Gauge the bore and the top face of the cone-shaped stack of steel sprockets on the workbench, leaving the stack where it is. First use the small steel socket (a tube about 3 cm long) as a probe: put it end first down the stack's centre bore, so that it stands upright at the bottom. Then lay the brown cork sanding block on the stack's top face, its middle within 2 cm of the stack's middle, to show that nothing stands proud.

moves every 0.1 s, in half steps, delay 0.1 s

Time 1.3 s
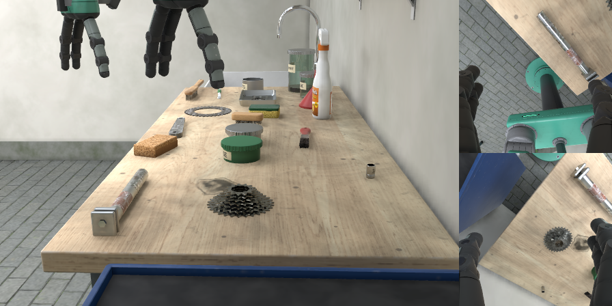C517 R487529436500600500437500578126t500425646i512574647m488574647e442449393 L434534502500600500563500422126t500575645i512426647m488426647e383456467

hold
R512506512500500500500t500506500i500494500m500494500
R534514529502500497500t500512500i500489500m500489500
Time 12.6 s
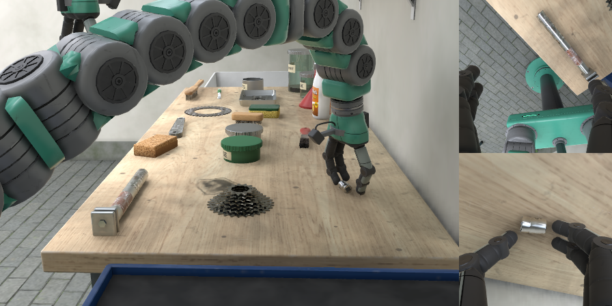C517 R561592495511599513455493589044t500468646i512529647m488529647e505511447 L435534502500600500563500422126t500575645i512426647m488426647e383456467

R502488501t500501500i500499500m500499500
R499486502502512501500t500503499
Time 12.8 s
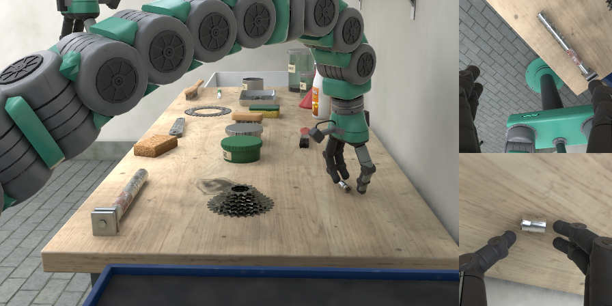C517 R561591495511598514455493589045t500467646i512529647m488529647e505511447 L435534502500600500563500422126t500575645i512426647m488426647e383456467

R500484500502530504500t500507498i500496499m500496499
R500484500503548506500t500504499i500497500m500497500
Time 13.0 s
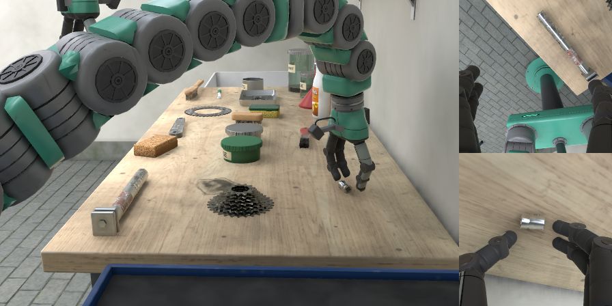C517 R561589495511598513463491593040t500470645i512528646m488528647e505510447 L435534502500600500563500422126t500575645i512426647m488426647e383456467

R498484499503560511500i500498500m500498500
R492484498502570513500t500499500i500500501m500500501
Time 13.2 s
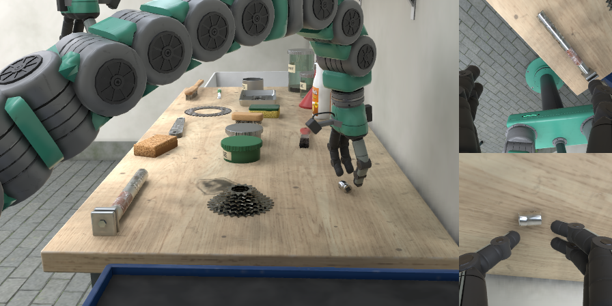C517 R561588495510599512484489598036t500473645i512526646m488526646e505510448 L435534502500600500563500422126t500575645i512426647m488426647e383456467

R493482496502578513500t500501500i500499500m500499500
R492482498503580511500t500499501i500499500
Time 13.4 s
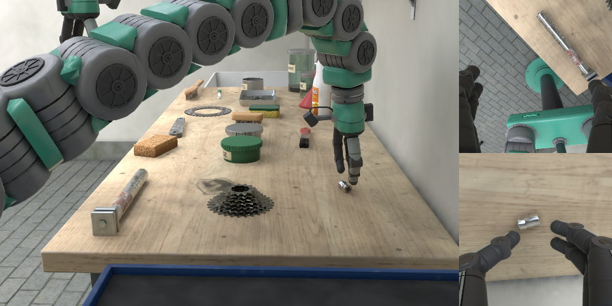C517 R561586495509599511512488599037t500472645i512526647m488526647e504511449 L435534502500600500563500422126t500575645i512426647m488426647e383456467

R492486493500582512500t500501500i500498499m500498499
R492488493501582510500t500501500i500501500m500499500
